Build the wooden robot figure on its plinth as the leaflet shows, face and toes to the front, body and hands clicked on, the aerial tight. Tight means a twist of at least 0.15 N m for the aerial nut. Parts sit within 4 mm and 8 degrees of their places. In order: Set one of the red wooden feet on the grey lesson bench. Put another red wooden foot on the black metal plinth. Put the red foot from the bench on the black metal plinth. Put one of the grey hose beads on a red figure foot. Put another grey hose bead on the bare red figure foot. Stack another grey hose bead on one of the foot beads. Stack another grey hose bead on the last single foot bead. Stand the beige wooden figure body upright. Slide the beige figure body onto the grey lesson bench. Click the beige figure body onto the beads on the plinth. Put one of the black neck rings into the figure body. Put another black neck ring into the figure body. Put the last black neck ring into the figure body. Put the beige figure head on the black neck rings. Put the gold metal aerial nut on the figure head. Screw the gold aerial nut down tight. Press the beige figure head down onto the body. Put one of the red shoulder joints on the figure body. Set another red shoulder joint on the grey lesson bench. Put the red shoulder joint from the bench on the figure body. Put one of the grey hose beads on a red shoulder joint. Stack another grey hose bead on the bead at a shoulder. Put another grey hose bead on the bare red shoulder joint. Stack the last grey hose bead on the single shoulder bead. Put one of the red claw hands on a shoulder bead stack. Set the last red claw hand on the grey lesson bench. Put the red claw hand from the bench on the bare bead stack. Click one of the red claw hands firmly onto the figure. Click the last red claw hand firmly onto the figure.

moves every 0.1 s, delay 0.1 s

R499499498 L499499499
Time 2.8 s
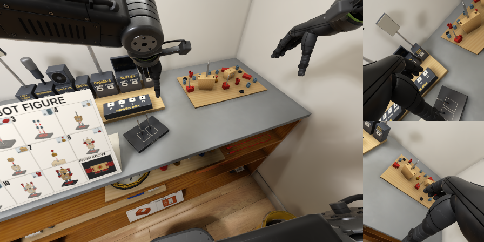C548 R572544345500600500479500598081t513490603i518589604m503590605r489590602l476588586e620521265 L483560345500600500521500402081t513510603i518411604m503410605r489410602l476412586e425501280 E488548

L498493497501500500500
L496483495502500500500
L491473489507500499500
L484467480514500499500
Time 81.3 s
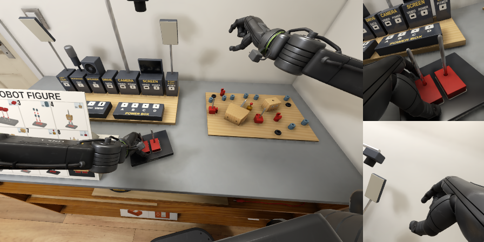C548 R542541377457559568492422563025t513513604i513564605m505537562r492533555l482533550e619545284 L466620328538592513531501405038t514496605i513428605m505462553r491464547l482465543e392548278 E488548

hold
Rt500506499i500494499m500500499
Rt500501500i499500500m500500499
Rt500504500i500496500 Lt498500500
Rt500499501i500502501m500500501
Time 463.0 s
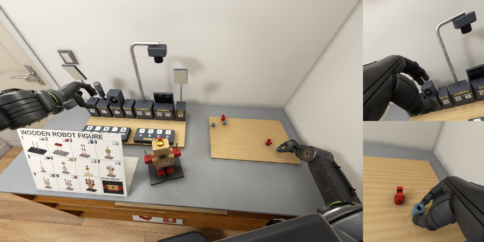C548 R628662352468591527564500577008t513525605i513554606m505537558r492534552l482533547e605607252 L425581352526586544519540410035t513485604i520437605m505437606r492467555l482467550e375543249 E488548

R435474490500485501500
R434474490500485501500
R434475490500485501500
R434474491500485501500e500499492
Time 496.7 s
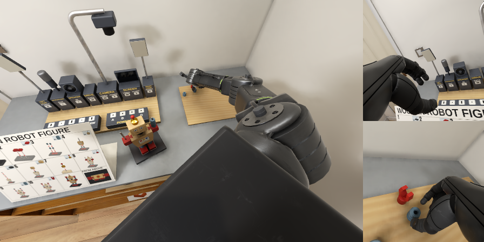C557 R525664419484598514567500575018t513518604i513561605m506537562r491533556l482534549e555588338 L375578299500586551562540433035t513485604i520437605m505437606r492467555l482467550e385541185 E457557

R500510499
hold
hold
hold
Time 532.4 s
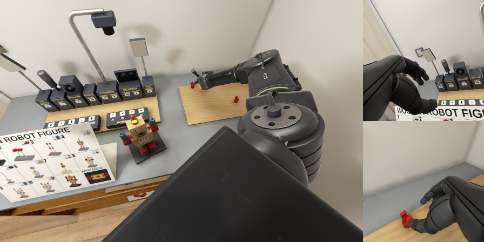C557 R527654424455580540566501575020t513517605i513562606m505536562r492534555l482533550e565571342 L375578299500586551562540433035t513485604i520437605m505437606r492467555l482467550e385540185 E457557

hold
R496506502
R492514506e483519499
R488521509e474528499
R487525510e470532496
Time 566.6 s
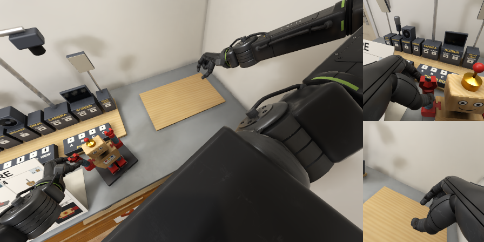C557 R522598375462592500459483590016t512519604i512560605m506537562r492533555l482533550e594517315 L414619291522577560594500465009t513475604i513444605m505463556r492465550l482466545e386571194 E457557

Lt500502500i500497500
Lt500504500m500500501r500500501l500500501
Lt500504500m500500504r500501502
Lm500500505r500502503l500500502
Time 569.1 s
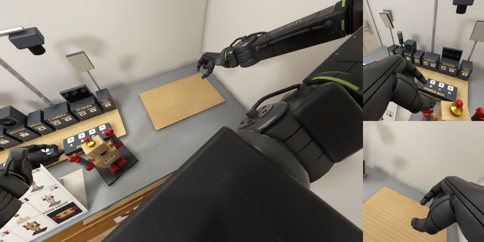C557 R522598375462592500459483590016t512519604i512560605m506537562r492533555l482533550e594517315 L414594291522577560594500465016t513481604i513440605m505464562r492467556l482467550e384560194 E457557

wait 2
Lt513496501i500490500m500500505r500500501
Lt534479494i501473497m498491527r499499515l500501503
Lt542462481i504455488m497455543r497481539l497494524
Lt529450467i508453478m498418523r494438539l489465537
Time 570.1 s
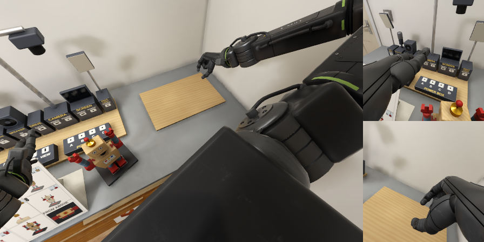C557 R522598375462592500459483590016t512519604i512560605m506537562r492533555l482533550e594517315 L414594291522577560594500465025t554418565i521384586m503376590r485388590l467410582e384560194 E457557

L501500499t496499501r500497497l501494495
L503502502498503501500t496499500m500498498
L506504505496507503500
L509507510493512506500e497494515
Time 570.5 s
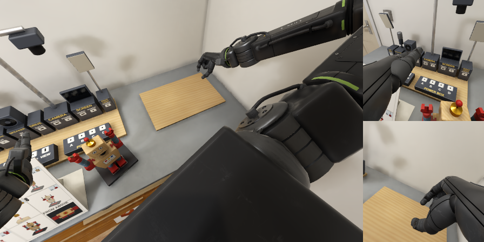C557 R522598375462592501459483590016t512519604i512560605m506537562r492533555l482533550e594517315 L414595292523577560593500464025t547413563i523379581m504371586r485378582l466397572e384560195 E457557

L512509513491516508500l500499499
L514511516490518510500
L515512517490519510500t500499500
L516512517490519511500
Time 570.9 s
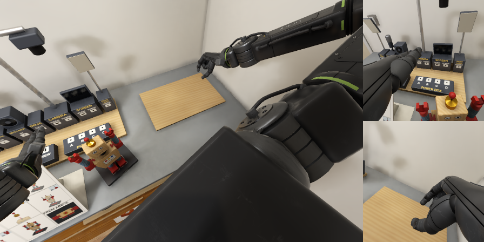C557 R522598375462592501459483590016t512519604i512560605m506537562r492533555l482533550e594517315 L418598295525584548586504450025t546413562i523379581m504371585r485378582l466396571e383558201 E457557

L516512516491519512500
L516512516491519512500
L516512516492519513500
L517512516493519513500t501500500
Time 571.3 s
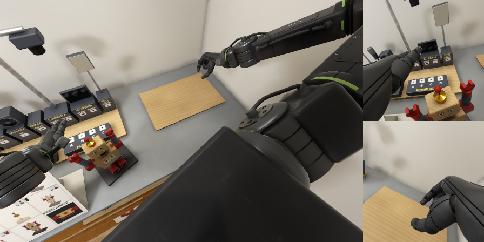C557 R522598374462592501459483590016t512519604i512560605m506537562r492533555l482533550e594517315 L423602301522592533573508432025t546412562i523379581m504371585r485378582l466396571e383558210 E457557

L517512516494519514500e504494530
L517513516495519514500
L517513516495518515500t498499500
L517513516496518515500t497499500
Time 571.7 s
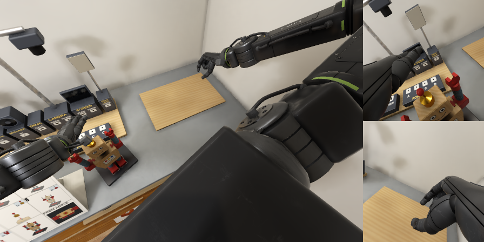C557 R522598374462592501459483590016t512519604i512560605m506537562r492533555l482533550e594517315 L428607306513597522554511417025t548413562i523379581m504371585r485378582l466396571e385556221 E457557

L518513516497518515500
L518513516498519515500t499500500
L518513515499519515500t502501500
L517514515500518516500e511498527
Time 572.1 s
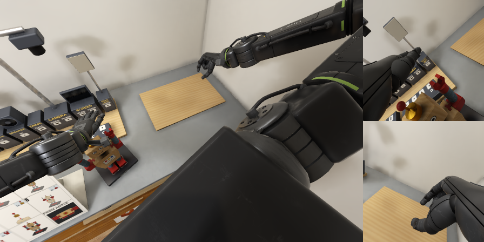C557 R522598374462592501459483590016t512519604i512560605m506537562r492533555l482533550e594517315 L434612312500599516533515407024t545412562i523379581m504371585r485378582l466396571e388556231 E457557

L517515515501518516500
L517516514502518516500
L515517512503517515500
L512517508503514512500
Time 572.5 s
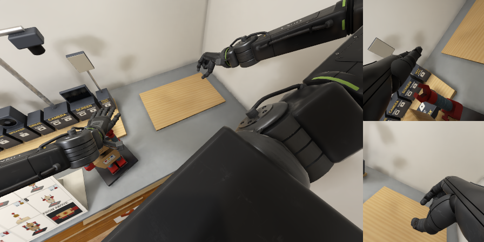C557 R522598374462592501459483590016t512519604i512560605m506537562r492533555l482533550e594517314 L439616317486597518510519402025t547413562i523379581m504371585r485378582l466396571e392556239 E457557

L507516504503511508500
L504511501502506505500
L502506499501503502500
hold
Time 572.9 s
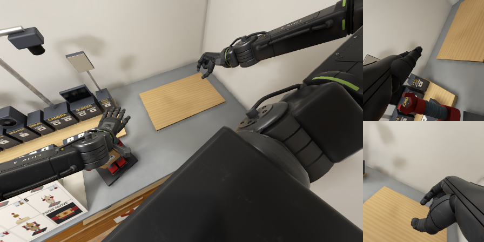C557 R522598374462592500459483590016t512519604i512560605m506537562r492533555l482533550e594516314 L442622320477595523493522403025t547413562i523379581m504371585r485378582l466396571e394559243 E457557

hold
hold
L498505498
L495512497
L494517496
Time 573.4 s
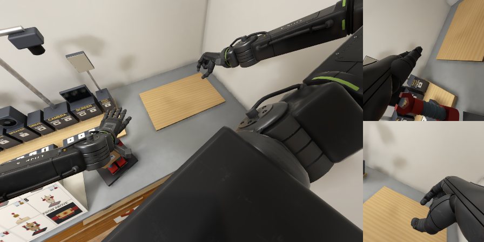C557 R522598374462592500459483590016t512519604i512560605m506537562r492533555l482533550e594517314 L442623320477594524493523403025t547413562i523379581m504371585r485378582l466396571e394559243 E457557

L494517495e500508497
L496514496
L497510497
L499507497
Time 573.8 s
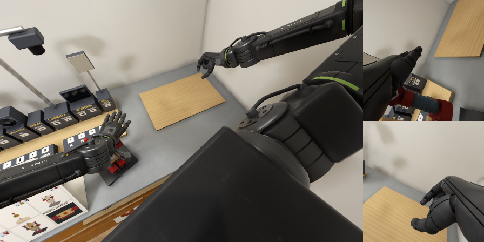C557 R522598374462592500459483590016t512519604i512560605m506537562r492533555l482533550e594517314 L440628319477594524493523403025t547413562i523379581m504371585r485378582l466396571e394562242 E457557

L499506497
L498506496
L498507496
L497508496
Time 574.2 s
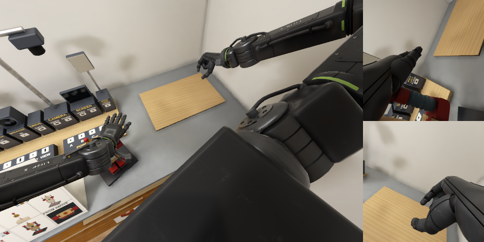C557 R522598374462592500459483590016t512519604i512560605m506537562r492533555l482533550e594517315 L440630319477594524493523403025t547413562i523379581m504371585r485378582l466396571e394564241 E457557

L497509497
hold
hold
hold
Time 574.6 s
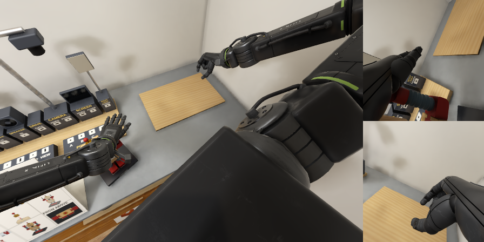C557 R522598374462592500459483590016t512519604i512560605m506537562r492533555l482533550e593517315 L439631319476594524492523403025t547413562i523379581m504371585r485378582l466396571e393564241 E457557

L497508497
hold
hold
L497509497
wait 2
L498502499
L500496500
L502488501
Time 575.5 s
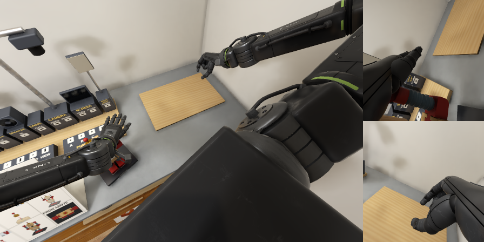C557 R522598374462592501459483590016t512519604i512560605m506537562r492533555l482533550e593517315 L439630319476594523492522403025t547413562i523379581m504371585r485378582l466396571e393564241 E457557

L504482502
L506478502e501486506
L507479502
L505485501
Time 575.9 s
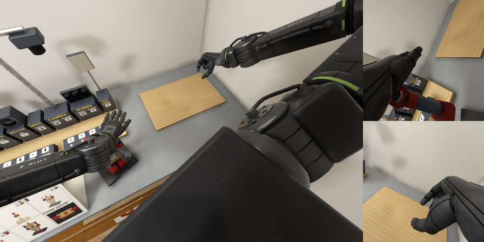C557 R523598374462592500459483590016t512519604i512560605m506537562r492533555l482533550e594517314 L441625320477594524493523403025t547413562i523379581m504371585r485378582l466396571e394561242 E457557

hold
hold
hold
hold
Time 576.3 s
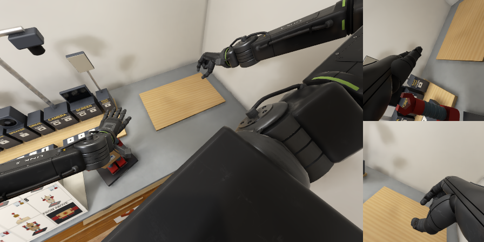C557 R522598374462592500459483590016t512519604i512560605m506537562r492533555l482533550e594517314 L442622320477594524493523403025t547413562i523379581m504371585r485378582l466396571e394559243 E457557

hold
L499506497
L497513496
L495518495
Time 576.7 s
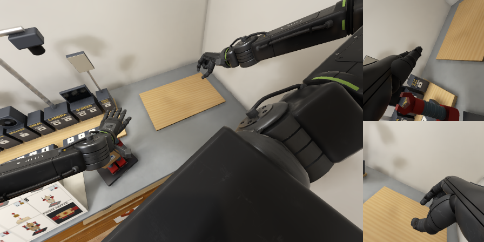C557 R522598374462592500459483590016t512519604i512560605m506537562r492533555l482533550e594517314 L442623320477594524493523403025t547413562i523379581m504371585r485378582l466396571e394559243 E457557

L495518495
L496514495
L497510496
L498508497
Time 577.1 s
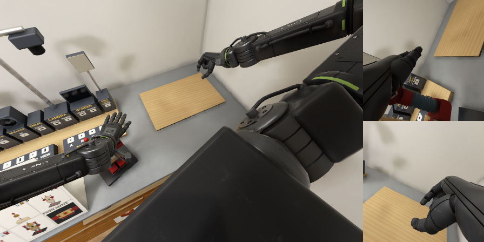C557 R522598374462592500459483590016t512519604i512560605m506537562r492533555l482533550e594517314 L440629319477594524493523403025t547413562i523379581m504371585r485378582l466396571e394563241 E457557

L499507497
L499508497
L498510496e501504500
L497511496
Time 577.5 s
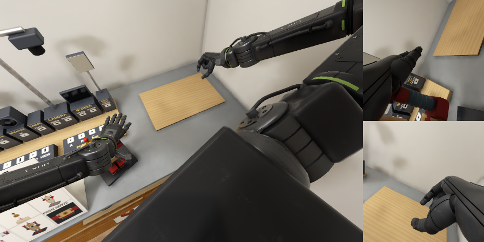C557 R522598374462592501459483590016t512519604i512560605m506537562r492533555l482533550e593517315 L440630319477594524493523403025t547413562i523379581m504371585r485378582l466396571e394564241 E457557

L496512496
hold
hold
hold
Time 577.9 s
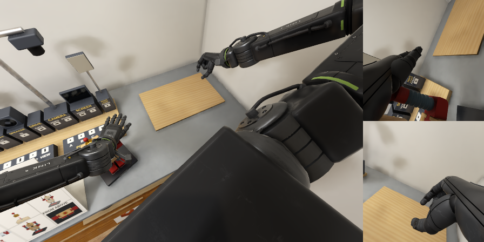C557 R522598374462592501459483590016t512519604i512560605m506537562r492533555l482533550e593517315 L439631319476594524492522403025t547413562i523379581m504371585r485378582l466396571e393564241 E457557

L497504498
L499497500
L501489502
L504482503
L506478503e501486506
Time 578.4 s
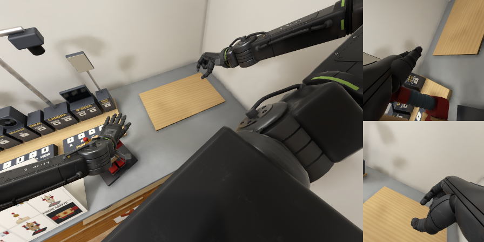C557 R522598374462592500459483590016t512519604i512560605m506537562r492533555l482533550e594517315 L440629319476594523493522403025t547413562i523379581m504371585r485378582l466396571e394563241 E457557

L507478502
L505485501
L502492500
hold
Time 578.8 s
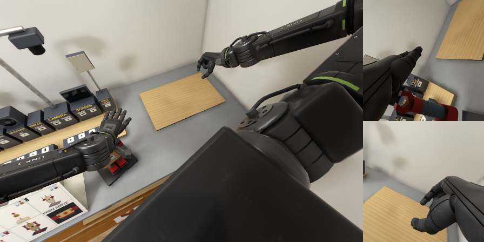C557 R522598374462592501459483590016t512519604i512560605m506537562r492533555l482533550e594517314 L442623320477594524493523403025t547413562i523379581m504371585r485378582l466396571e394559243 E457557

L499499499
hold
hold
hold
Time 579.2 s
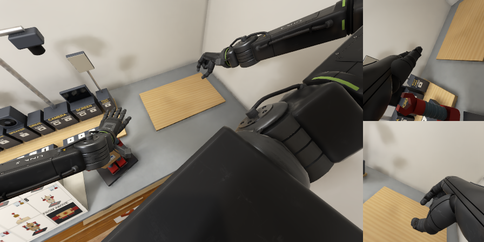C557 R522598374462592500459483590016t512519604i512560605m506537562r492533555l482533550e594517314 L442622320477594524493523403025t547413562i523379581m504371585r485378582l466396571e394559243 E457557

hold
L501500498
hold
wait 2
L497493496501498498500
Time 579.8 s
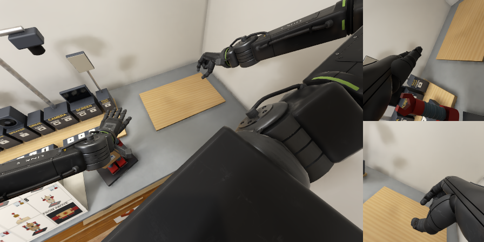C557 R522598374462592500459483590016t512519604i512560605m506537562r492533555l482533550e594517314 L442623320477594524493523403025t547413562i523379581m504371585r485378582l466396571e394559243 E457557

L494486494502495496500
L488481489505491492500
L483480485507488488500
L478481480509486486500
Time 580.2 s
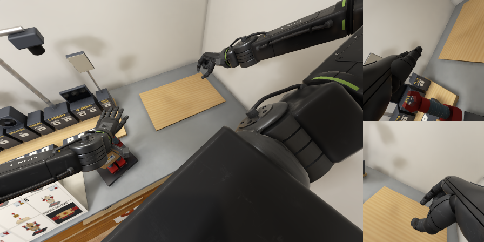C557 R522598374462592500459483590016t512519604i512560605m506537562r492533555l482533550e594517314 L441619319480595525498525403025t547413562i523379581m504371585r485378582l466396571e393558240 E457557

L475482478510485485500e484506459
L474484477511484486500e486506459
L473484477512484487500
L473485477513484487500
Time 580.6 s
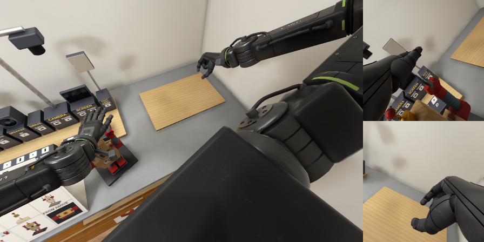C557 R522598374462592500459483590016t512519604i512560605m506537562r492533555l482533550e594517315 L434613313491594532519533408025t547413562i523379581m504371585r485378582l466396571e387560227 E457557

L473486476514485488500
L472491474515485489500
L471497473516485490500
L474508476516486491500e503520459
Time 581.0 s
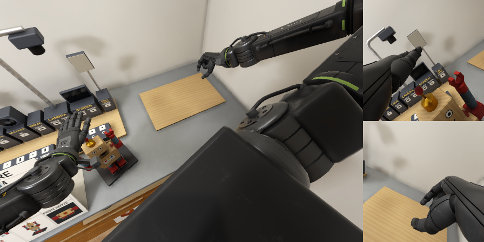C557 R522598374462592500459483590016t512519604i512560605m506537562r492533555l482533550e594517315 L425608306497589545540542419025t547413562i523379581m504371585r485378582l466396571e384564212 E457557

L479519480516487493500e506523468
L487527486512490495500
L493528491
L497520495
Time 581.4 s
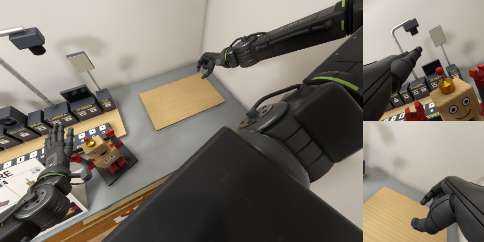C557 R522598375462592500459483590016t512519604i512560605m506537562r492533555l482533550e594517315 L417613300497580560555551434025t547413562i523379581m504371585r485378582l466396571e386571201 E457557

L499511497501499500500
hold
hold
hold
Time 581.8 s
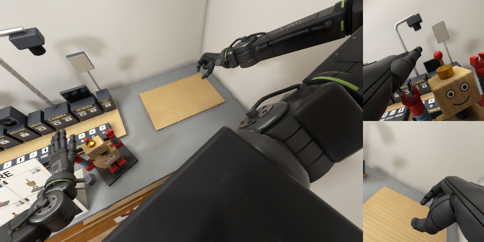C557 R522598375462592500459483590016t512519604i512560605m506537562r492533555l482533550e594517315 L416618299496579562557552437025t547413562i523379581m504371585r485378582l466396571e387575199 E457557

L501506501
L502512502
L503517503
L504518503
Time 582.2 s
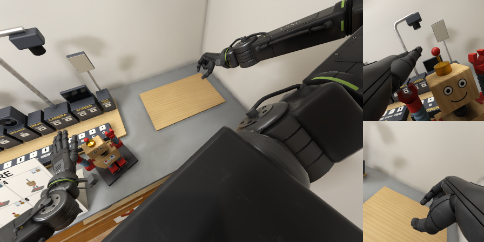C557 R522598375462592500459483590016t512519604i512560605m506537562r492533555l482533550e594517315 L416620300496579561557552437025t547413562i523379581m504371585r485378582l466396571e387576200 E457557

L503514502
L502510501
L501507501
L502506500e500502505
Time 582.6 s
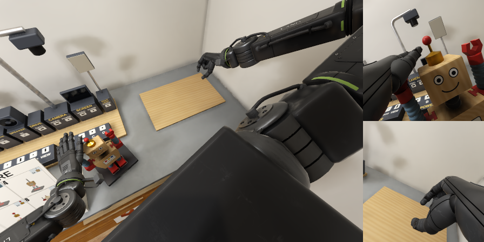C557 R522598375462592500459483590016t512519604i512560605m506537562r492533555l482533550e594517315 L417625301496579561557552437025t547413562i523379581m504371585r485378582l466396571e389579202 E457557

L502506500
L502507501
L501508502
L501509502
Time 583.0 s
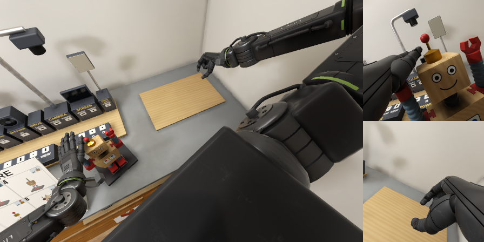C557 R522598375462592501459483590016t512519604i512560605m506537562r492533555l482533550e594517316 L417625302496579561557552437025t547413562i523379581m504371585r485378582l466396571e388579204 E457557

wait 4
L501508502
hold
L501509502
hold
hold
L500502501
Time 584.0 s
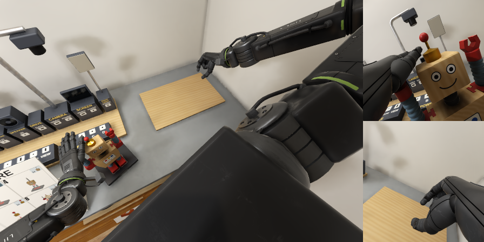C557 R522598375462592501459483590016t512519604i512560605m506537562r492533555l482533550e594517316 L417626302495579561557552436025t547413562i523379581m504371585r485378582l466396571e388579204 E457557

L499496499
L498488498
L497481496
L496477494e495486492
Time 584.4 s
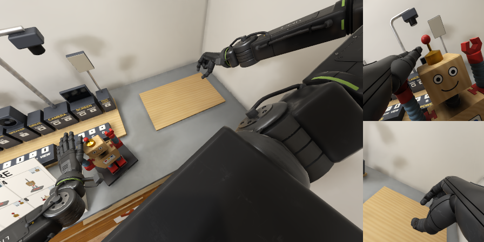C557 R522598375462592500459483590016t512519604i512560605m506537562r492533555l482533550e594517315 L417624301496579561557552436025t547413562i523379581m504371585r485378582l466396571e388579202 E457557

L497479492
L497486494
L499493497
hold
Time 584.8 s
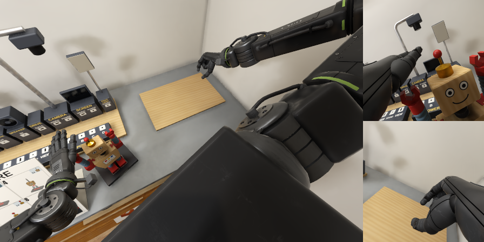C557 R522598375462592501459483590016t512519604i512560605m506537562r492533555l482533550e594517315 L416618299496579561557552437025t547413562i523379581m504371585r485378582l466396571e387575200 E457557

hold
hold
hold
L498488496
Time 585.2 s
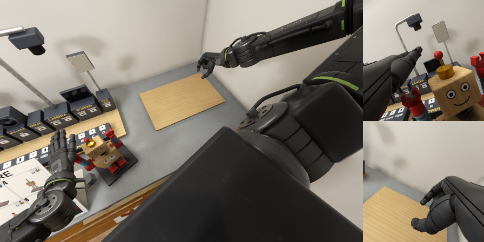C557 R522598375462592500459483590016t512519604i512560605m506537562r492533555l482533550e594517315 L416618299496579561557552437025t547413562i523379581m504371585r485378582l466396571e387575200 E457557

L494477495
L483464489499499499500
L472458483497497498500
L461456477497496498500e496459460
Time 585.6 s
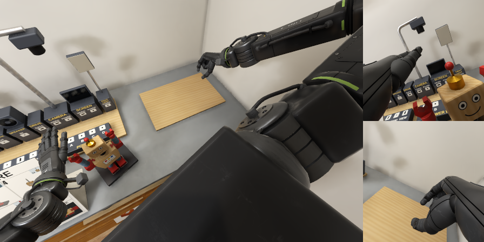C557 R522598375462592500459483590016t512519604i512560605m506537562r492533555l482533550e594517315 L413610298496579561558551437025t547413562i523379581m504371585r485378582l466396571e386571197 E457557

L454458473496496498500
L450461471496496498500
L448463470496496498500
L448464469497496498500
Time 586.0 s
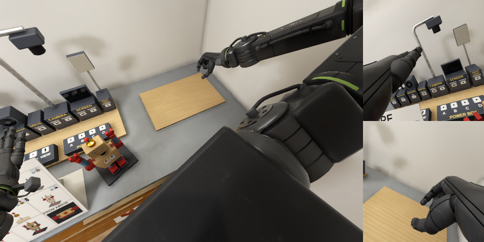C557 R522598375462592500459483590016t512519604i512560605m506537562r492533555l482533550e594517315 L398597289495582557562547437025t547413562i523379581m504371585r485378582l466396571e386558183 E457557

L448464469497496498500
L448464470497496498500
L451465472497496498500
L459471476497497498500
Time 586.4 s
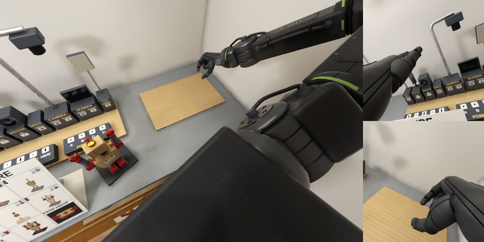C557 R522598375462592500459483590016t512519604i512560605m506537562r492533555l482533550e594517315 L380585280495585553566543438025t547413562i523379581m504371585r485378582l466396571e391551168 E457557

L469477482
L482486489
hold
hold
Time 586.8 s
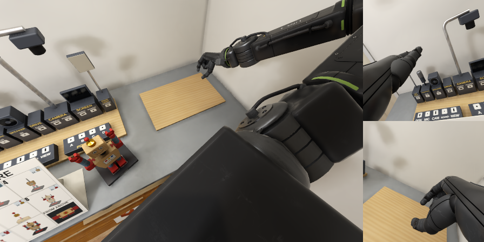C557 R522598375462592501459483590016t512519604i512560605m506537562r492533555l482533550e594517315 L371578275495586551568540438025t547413562i523379581m504371585r485378582l466396571e394549162 E457557

hold
hold
hold
hold
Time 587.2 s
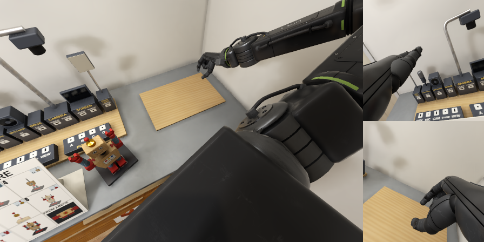C557 R522598375462592500459483590016t512519604i512560605m506537562r492533555l482533550e594517315 L370578274495586551568540439025t547413562i523379581m504371585r485378582l466396571e395549162 E457557

hold
hold
hold
hold
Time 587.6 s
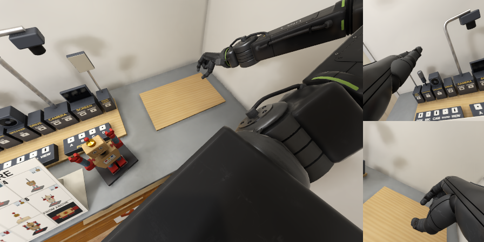C557 R522598375462592501459483590016t512519604i512560605m506537562r492533555l482533550e594517315 L370578274495586551568540439025t547413562i523379581m504371585r485378582l466396571e395549162 E457557

done
